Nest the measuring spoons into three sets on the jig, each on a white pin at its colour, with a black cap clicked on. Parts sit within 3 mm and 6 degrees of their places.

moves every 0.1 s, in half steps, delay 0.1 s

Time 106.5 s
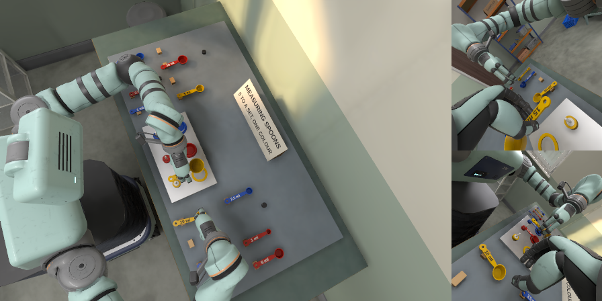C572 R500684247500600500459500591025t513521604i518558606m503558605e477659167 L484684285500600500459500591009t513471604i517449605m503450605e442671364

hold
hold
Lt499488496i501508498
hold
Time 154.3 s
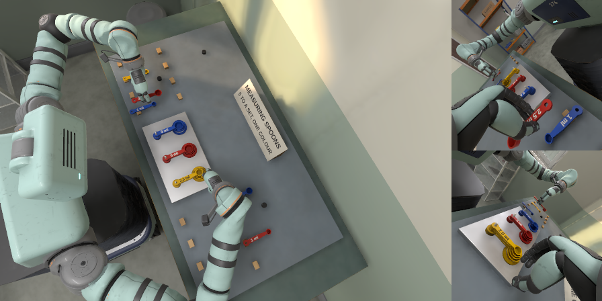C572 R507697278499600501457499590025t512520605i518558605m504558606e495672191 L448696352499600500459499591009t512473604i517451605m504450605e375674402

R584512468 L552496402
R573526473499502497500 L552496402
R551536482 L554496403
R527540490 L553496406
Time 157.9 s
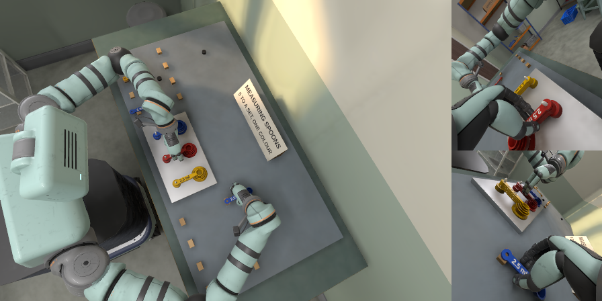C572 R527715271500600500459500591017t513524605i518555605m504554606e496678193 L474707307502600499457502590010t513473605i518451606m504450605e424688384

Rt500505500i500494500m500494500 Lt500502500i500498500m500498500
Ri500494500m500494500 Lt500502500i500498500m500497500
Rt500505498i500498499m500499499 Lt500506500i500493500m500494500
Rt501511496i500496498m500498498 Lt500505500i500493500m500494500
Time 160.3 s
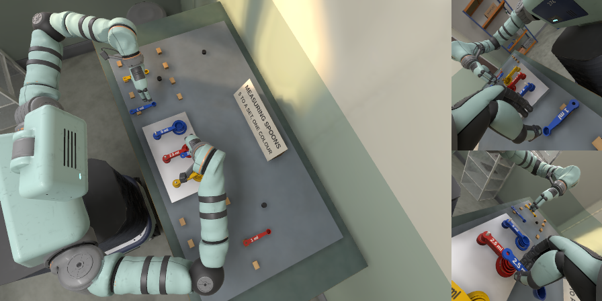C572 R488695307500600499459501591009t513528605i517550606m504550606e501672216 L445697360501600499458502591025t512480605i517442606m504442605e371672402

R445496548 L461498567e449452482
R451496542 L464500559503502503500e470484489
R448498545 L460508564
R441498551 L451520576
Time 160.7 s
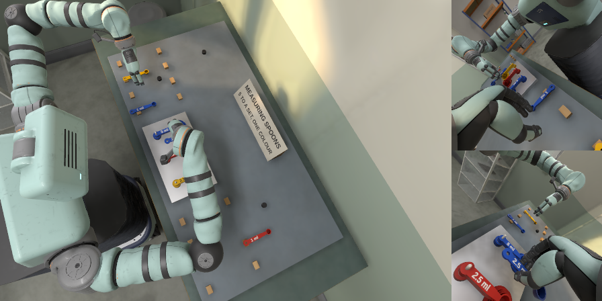C572 R475695319500600499459501591009t513528605i517550606m504550606e500671229 L437698375500600500459501591025t512480605i517442606m504442605e358663398

R445504548 L455534567
R457510536 L470546542
R477514517 L485542518
R490514505 L494528504
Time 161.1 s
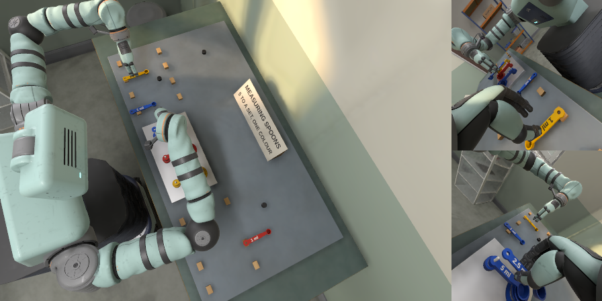C572 R465696328500600499459501591009t513528605i517550606m504550606e498671241 L430705388501600499459501591025t512480605i517442606m504442605e352675398

R496508501 L496512499
L497502497
R499498497
hold
hold
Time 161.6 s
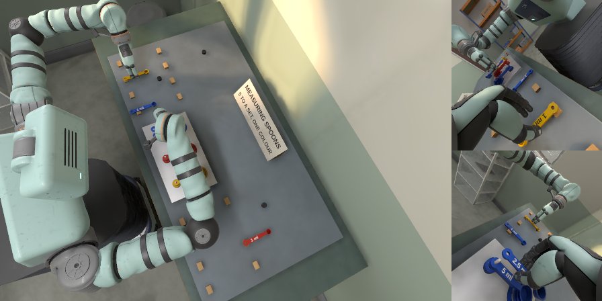C572 R464699329500600500459500591009t513528605i517550606m504550606e498673242 L429709388500600500459500591025t512480605i517442606m504442605e352676398

hold
R499496496
R502496494 L498496495
hold
hold
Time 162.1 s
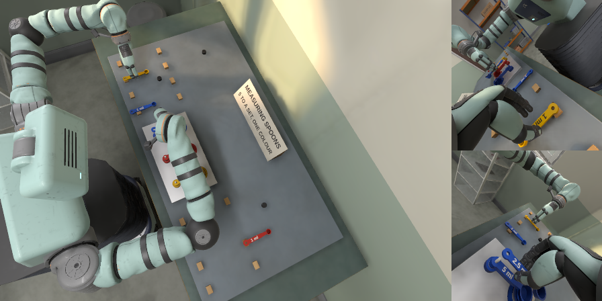C572 R464699329500600500459500591009t513528605i517550606m504550606e498673242 L429709388500600500459500591025t512480605i517442606m504442605e352676398

hold
R497504497502500501500e501502496 L496504499
R497510497504498501500 L496514499
R499518496506494502500 L499518497
R499524496506494502500 L499518497
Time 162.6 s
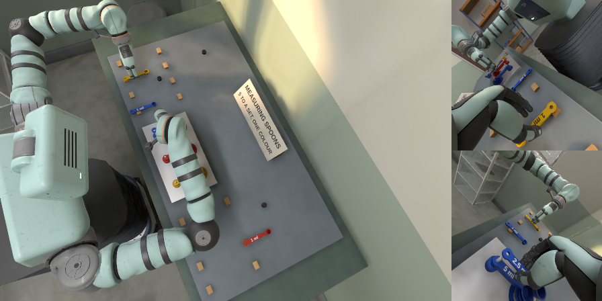C572 R464700329499600501458499591009t513528605i517550606m504550606e498674241 L429711388500600500459500591025t512480605i517442606m504442605e351677398

R499524497504496501500 L497512497
R499520497t500514495m500495497 L497506497
R499512497
R499506497
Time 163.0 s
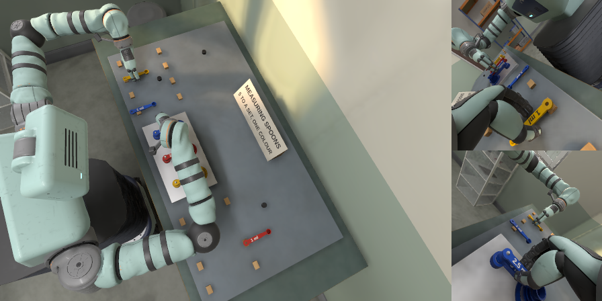C572 R464706329498600504455496589009t513528605i517550606m503550606e499678239 L429715388500600500459500591025t512480605i517442606m504442605e351678398

R499502497 L497496497
hold
hold
Rt500507498i500495498m500497499 Lt500494500i500506500m500505500
R499498497t501500500i500499500m500499500
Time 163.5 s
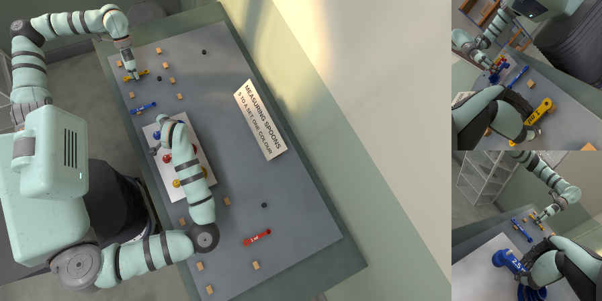C572 R464707329498600504455496589009t512529604i517550606m503550605e499679239 L429715388500600500459500591025t512480605i517442606m504442605e351678398

Rt500499500i500501500m500501500 Lt500494500i500506500m500505500
Rt500499500i500502500m500502500 Lt500495500i500507500m500505500
Rt500498500i500503500m500503500 Lt500495500i500506500m500505500
Rt500498500i500503500m500503500 Lt500500499i500504500m500505500
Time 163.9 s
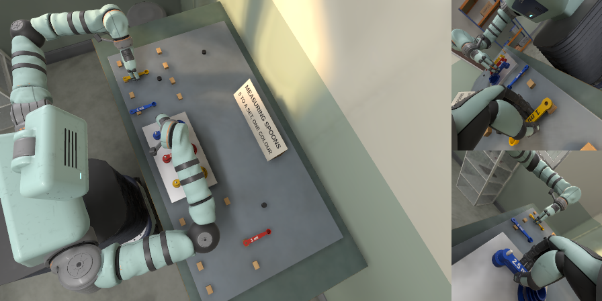C572 R464707329498600503455496589013t512526605i517552606m503551605e499679239 L429715388500600500459500591013t512473605i518448606m504448605e351678398

Rt500494500i500506500m500506500 Lt501496499i500504499m500501500
Lt501490497i500507497m500501498
Lt502484495i500509496m500502498
Lt502484495i499509496m500504498
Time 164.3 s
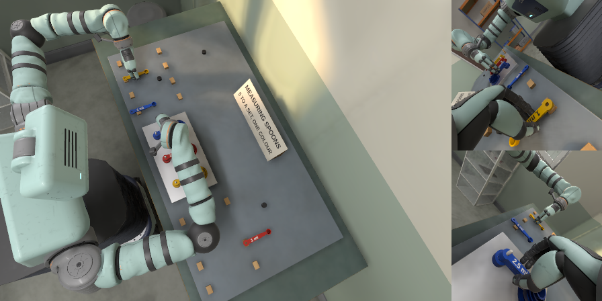C572 R464707329498600503455496589021t512523605i517556606m503556605e499679239 L429715388500600500459500591011t513474605i518451606m504450606e351678398

hold
Li499510496
Le504516501
Le512548502
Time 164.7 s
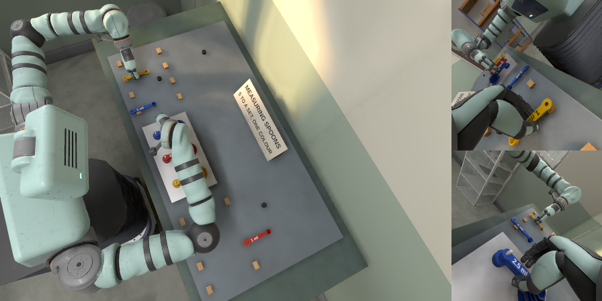C572 R464707329498600503455496589025t512520605i517558606m503558605e499679239 L429715388500600500459500591009t513472604i517451605m503450605e351678398

Le516564502
Le522568499
R499492497 L499492497e524556498
R499480497 L499480497
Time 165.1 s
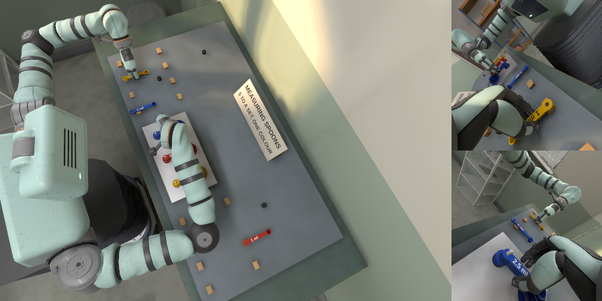C572 R464707329498600503455496589026t512520605i517558606m503558605e499679239 L429715388500600500459500591009t512472605i518451605m503450605e354691398

R503468491 L498460495
R512456479 L501436492
R528456463 L507424479
R547470440 L519424458
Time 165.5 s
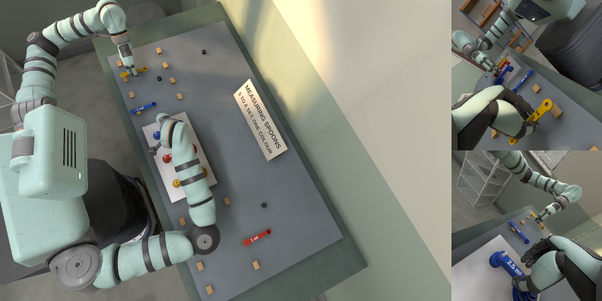C572 R466701327498600504455496589026t512520605i517558606m503558605e499676237 L429707388500600500459500591009t512472605i518451605m503450605e356690399

R561484424 L531440437e547486511
R567494420498502499500 L539466421e559506508
R567498420 L545486410e573518505
R566496417 L547494404e580522501
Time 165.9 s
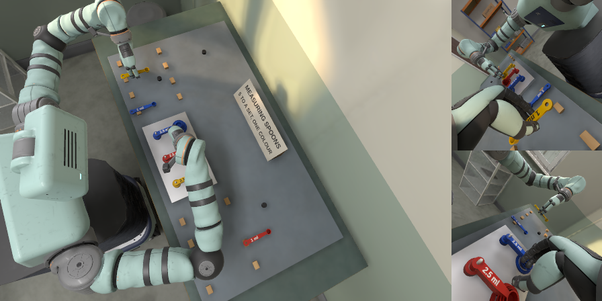C572 R478697312499600504456496590026t512520605i517558606m503558605e501675222 L436695375499600500459499591009t512472605i518451605m503450605e366686401

R566498417498500499500 L548496402e589524496
R566498417 L548498402e595524489
R568498418498502499500 L550498401e600522483
R567496420 L550498403e600520476
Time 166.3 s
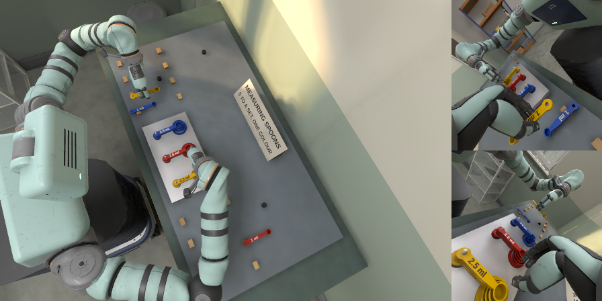C572 R493697294499600503456497590026t512520605i517558606m503558605e499674204 L447695355499600501459499591009t512472605i518451605m503450605e385690401

R565496419496502499500 L548498402e601516468
R565498419 L548500402
R565496419 L548498402
R564496421 L550498403
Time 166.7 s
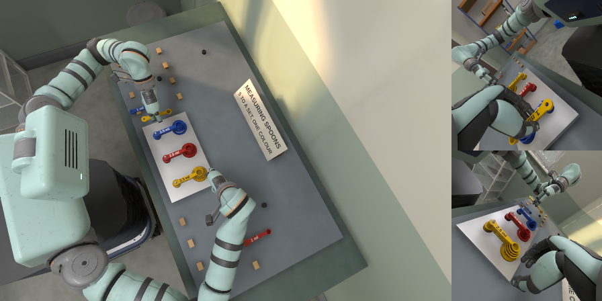C572 R509697277499600502457498590026t512520605i517558606m503558605e495672191 L458695334499600501459499591009t512472605i518451605m503450605e407692394

R564498421498502499500 L550498403
R564498421496502499500 L547498404
R564498421 L547498404
R564498421 L547498404
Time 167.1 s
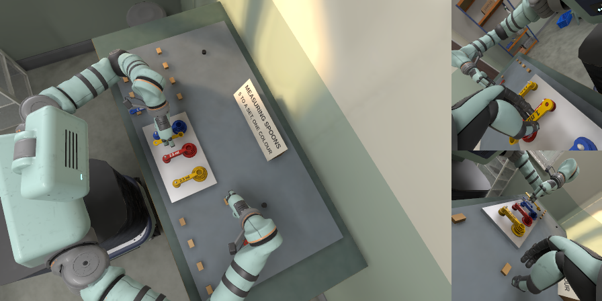C572 R522697261499600502458498591026t512520605i517558606m503558605e491670184 L468694315499600501459499591009t512472605i518451605m503450605e426691382

R562506422498502499500 L545500410
R557518429 L539500421
R546530444 L533504433
R529540466 L526512450
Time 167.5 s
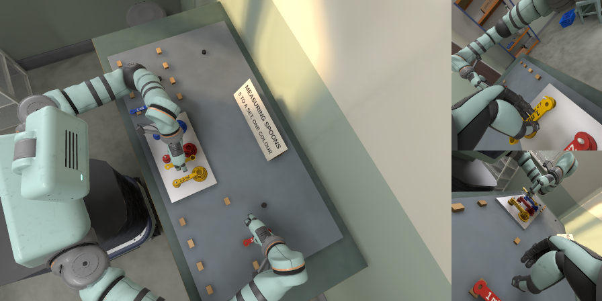C572 R538700242499600501459498591026t512520605i517558606m503558605e491669182 L479695293499600501459499591009t512472605i518451605m503450605e440688368

R514540484497500497500 L516516467
R502530494 L506514483
R497516501 L500510494
hold
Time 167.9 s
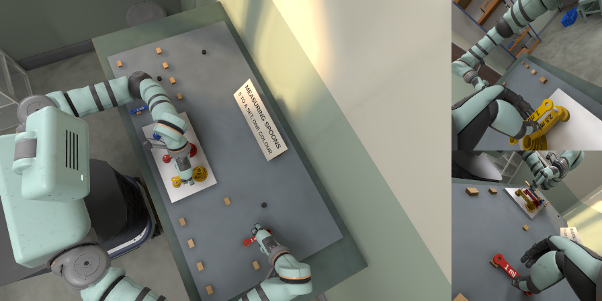C572 R543708236500600500459500591026t512520605i517558606m503558605e491671183 L484698285499600500459499591009t512472605i518451605m503450605e443689361

hold
hold
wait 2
R494496504 L497498503
hold
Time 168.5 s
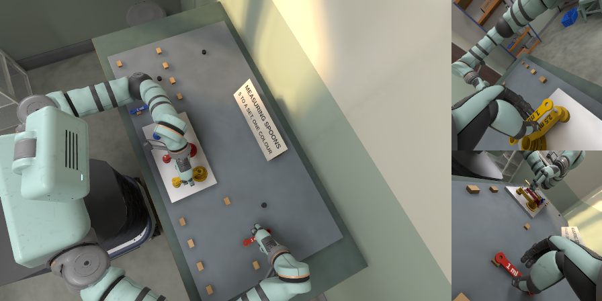C572 R543709236500600500459500591026t512520605i517558606m503558605e491672183 L484699285500600500459500591009t512472605i518451605m503450605e443690361

R495496502 L497498503
hold
hold
hold
Le499492504
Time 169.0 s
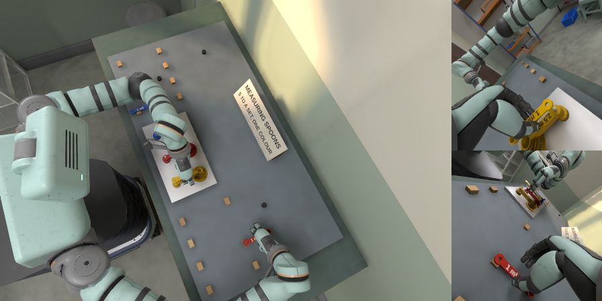C572 R543709237500600500459500591026t512520605i517558606m503558605e491672183 L484699285500600500459500591009t512472605i518451605m503450605e443690361

Le496466518
Le492444527
Le491436526
Le491442520
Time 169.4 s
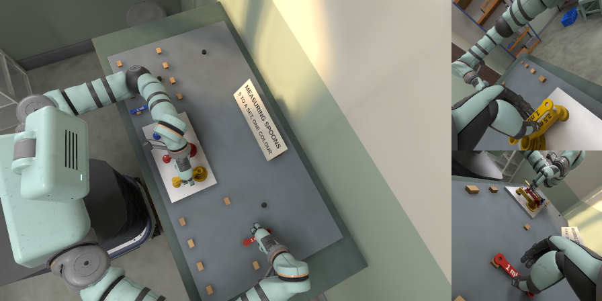C572 R543709237500600500459500591026t512520605i517558606m503558605e491672183 L484699285500600500459500591009t512472605i518451605m503450605e442683365

hold
hold
hold
R496504501 L498502499500498500500
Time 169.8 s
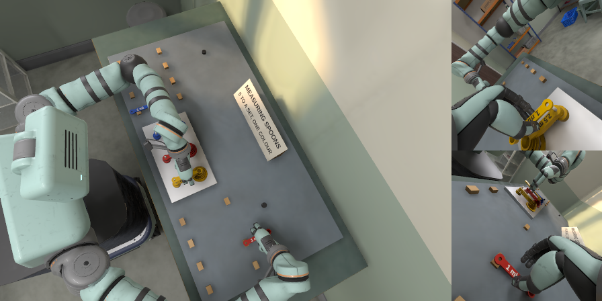C572 R543709237500600500459500591026t512520605i517558606m503558605e491672183 L484699285500600500459500591009t512472605i518451605m503450605e441675368

R496512501 L496506499499496497500
R496518501 L496514499499494497500
R497520501 L497522501499492497500
R497514501 L497522501
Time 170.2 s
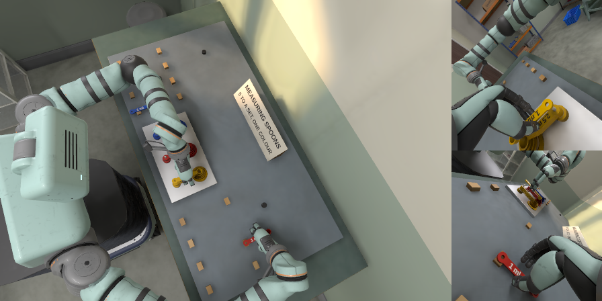C572 R543712237500600500459500591026t512520605i517558606m503558605e491673182 L484701285501600500456501590009t512472605i518451605m503450605e440677368

R496506501 L497516501
L496510499
L496504499
L497500501
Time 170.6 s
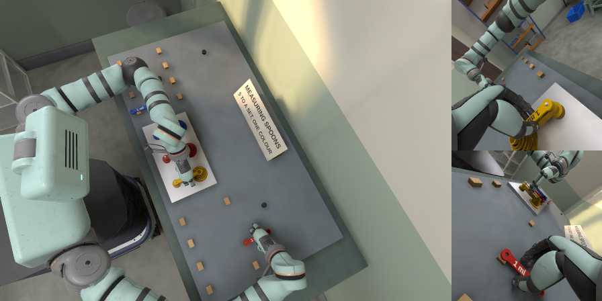C572 R543715237500600500459500591026t512520605i517558606m503558605e491674182 L484706285501600499454501589009t512472605i518451605m503450605e440680369

Li499509497m500505498
hold
hold
Rt500507500i501494500m500495500 Lt501493498i500505499m500502499
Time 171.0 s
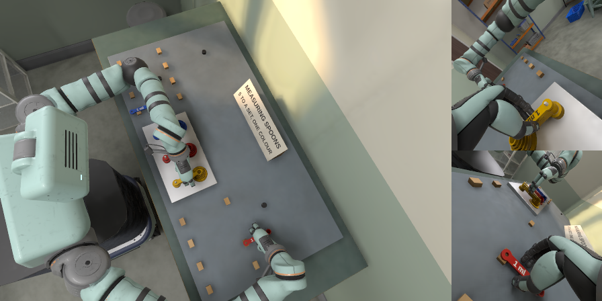C572 R543715237500600500459500591026t512520605i517558606m503558605e491674182 L484706285501600499455501589009t513472604i518451606m503450605e440680369

Lt500501500i501500500m501500500
Rt500507500i500494500m500495500 Li500499500m500499500
Rt500506500i500493500m500495500 Lt500502500i500499499m500498500
Rt500505500i500494500m500495500 Lt500502500i500498500m500497500
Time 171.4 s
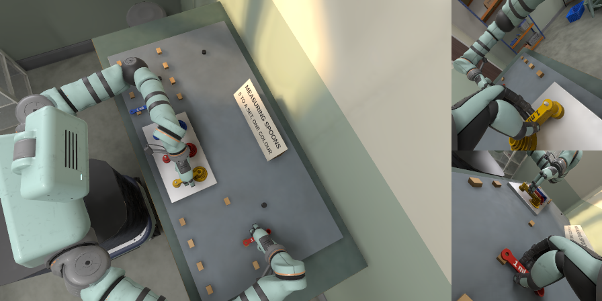C572 R543715237500600500459500591014t512526605i518553606m503554605e491674182 L484706285501600499455501589012t512474605i518450606m504449605e440680369

Rt500501500i500498500m500494500 Lt500502500i500497500m500497500
Rt501506498i499495498m500499499 Lt500505500i500493500m500494500
Rt501512496i499493497m500498498
Rt502517494i499490496m501497498
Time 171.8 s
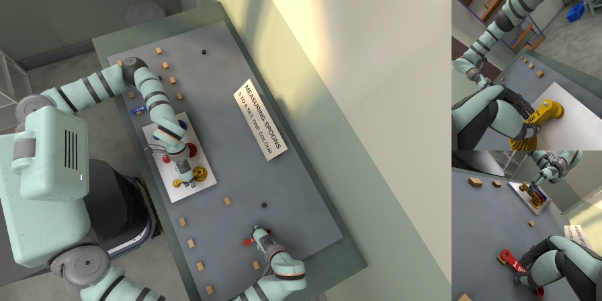C572 R543715237500600500459500591011t512526606i518550606m503550606e491674182 L484706285501600499455501589017t512476605i518447606m504446605e440680369

Rm501496498
hold
Ri500489496m500495498
R497490501 L497490501
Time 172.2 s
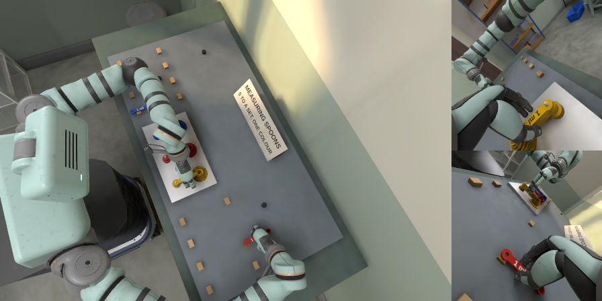C572 R543715237500600500459500591009t512529605i517550606m504551605e491674182 L484706285501600499455501589025t512480605i518442606m503442605e440680369

R497478501 L497478501
R495454502 L490466509
R489428507 L480458525
R478418520 L465464549
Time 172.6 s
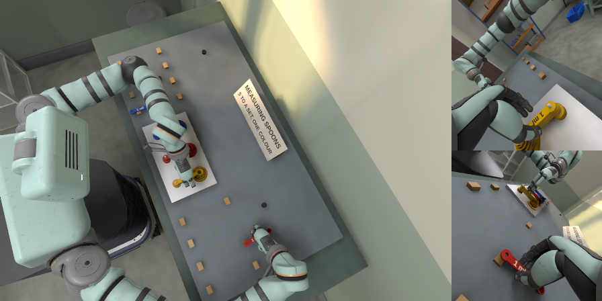C572 R543710237500600500459500591009t512529605i518550606m503551605e491672182 L483702286502600499455501589025t512480605i518442606m503442605e440678369

R461422537 L450478574500502500500
R444442554 L440492589e431500575
R430468571 L437496594501502503500
R424488577 L437498594501502503500
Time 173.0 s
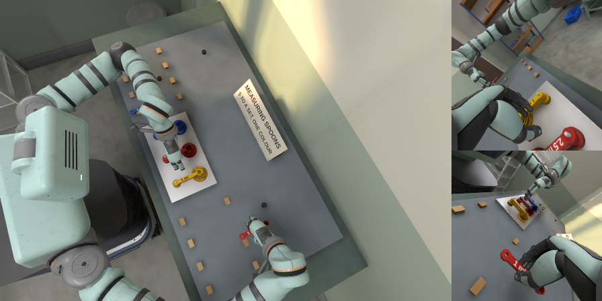C572 R535695245500600500459501591009t512529605i518550606m503551605e490667182 L474697300502600499455502589025t512480605i518442606m503442605e428676382

R420496580 L437498594501502503500
R420498582 L437498594501504503500
R420498582 L437498594
R420498582 L438498595501502503500
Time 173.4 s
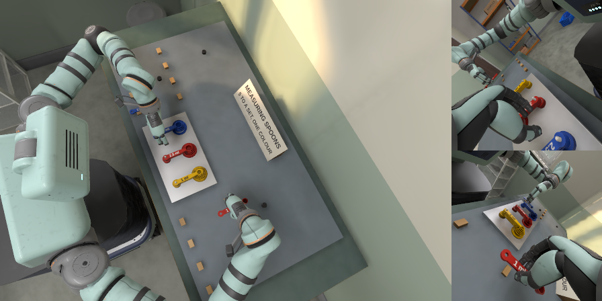C572 R518694262501600499459501591009t512529605i518550606m503551605e491669184 L460697321502600499457501590025t512480605i518442606m503442605e407676396

R420498582e521510542 L438498597501502503500
R420498582e522506550 L437506592501502503500
R420498582 L441518587501502503500
R420498580 L451532572
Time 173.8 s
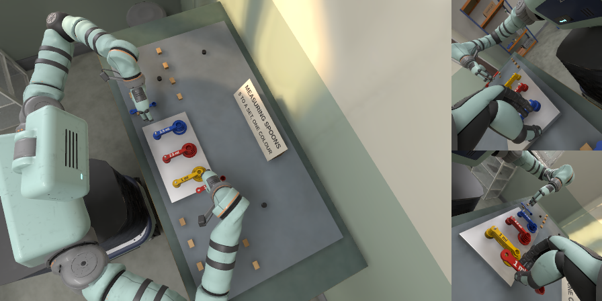C572 R501694280501600499459501591009t512529605i518550606m503551605e495670192 L447698342501600499458501591025t512480605i518442606m503442605e379670402

R421500578 L468544548
R424500575 L482544526
R433498569 L492532510502502501500
R444504556 L496516501
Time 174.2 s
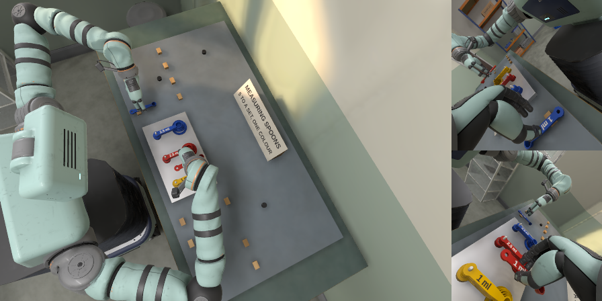C572 R484694297500600499459501591009t512529605i518550606m503551605e500671208 L440707353500600499459501591025t512480605i518442606m503442605e363662399

R458514540
R472518524
R486518510
R495512502
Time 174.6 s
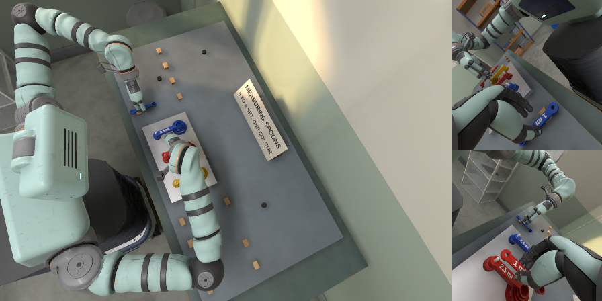C572 R475696307500600499459501591009t512529605i518550606m503551605e501672219 L439709353500600500459500591025t512480605i518442606m503442605e363662399

R498502499502500501500
R499498497
hold
hold
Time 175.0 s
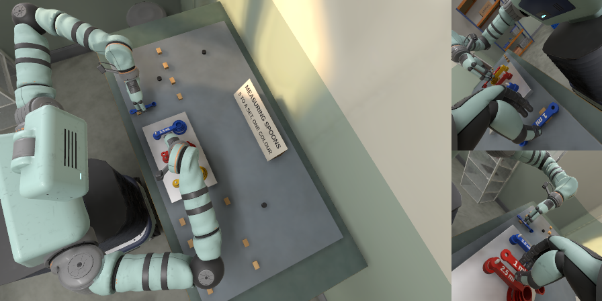C572 R474699308500600500459500591009t512529605i518550606m503551605e501674219 L439709353500600500459500591025t512480605i518442606m503442605e363662399

hold
hold
R500498494 L499498497
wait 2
L497496497
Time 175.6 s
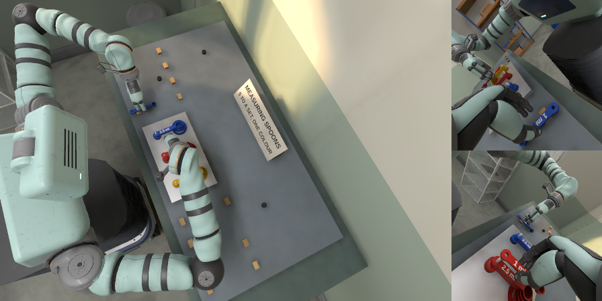C572 R474699307500600500459500591009t512529605i518550606m503551605e501674218 L439709353500600500459500591025t512480605i518442606m503442605e363662399

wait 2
R499502497500502500500 L502502501
R501506498502504501500t503515495 L506510502
R501514496504504501500 L504518499
R499520496504506501500 L501520498
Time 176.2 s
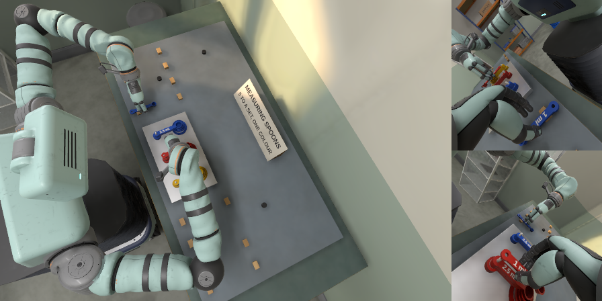C572 R474699307500600500460500592009t512529605i518550606m503551605e501675218 L440710353500600500459500591025t512480605i518442606m503442605e364664400

R499522497 L499514497
R499518497 L498508499
R499512497
R499506497
